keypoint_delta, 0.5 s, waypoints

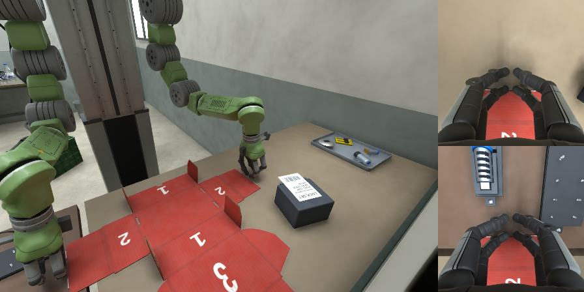R -369 468 251, -13 99 -9, -59 0 81, 5, tips 18 -10 147, 18 11 147, -18 11 147, -18 -11 146. L 132 467 618, 13 99 9, 60 0 -80, 5, tips 18 10 147, 18 -10 147, -18 -11 147, -18 11 147. Base. Camera 488, 0 50 87, 100 -1 0

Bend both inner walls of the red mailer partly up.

R508482507499499503505500496t500499500i500500500m500501500r500500500 L489482494503501495498501502t500501500i500500500m500500500r500500500 B500500500
